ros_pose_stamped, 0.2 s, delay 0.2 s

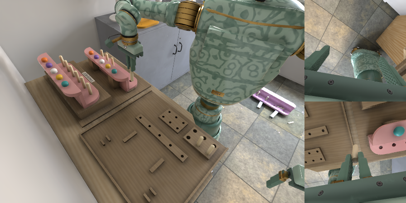R 285 -402 212, 1 1 -100, -36 -93 -1, 14. L 498 278 111, 0 0 -100, 0 -100 0, 110. Base. Camera 797 -83 638, -63 -25 -74, -42 91 5
right_pose: {position: {x: 0.2854, y: -0.4017, z: 0.2121}, orientation: {x: -0.983, y: 0.184, z: -0.006, w: 0.005}}
right_gripper: {position: 0.0144}
left_pose: {position: {x: 0.4978, y: 0.2779, z: 0.1112}, orientation: {x: 1.000, y: 0.000, z: -0.001, w: 0.000}}
left_gripper: {position: 0.1100}
base: {forward: 0.0000, left: 0.0000, turn_left: 0.000}

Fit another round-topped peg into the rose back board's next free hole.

right_pose: {position: {x: 0.2255, y: -0.4849, z: 0.2098}, orientation: {x: -0.983, y: 0.185, z: -0.004, w: 0.000}}
right_gripper: {position: 0.0003}
left_pose: {position: {x: 0.4979, y: 0.2781, z: 0.1111}, orientation: {x: 1.000, y: 0.000, z: -0.001, w: 0.000}}
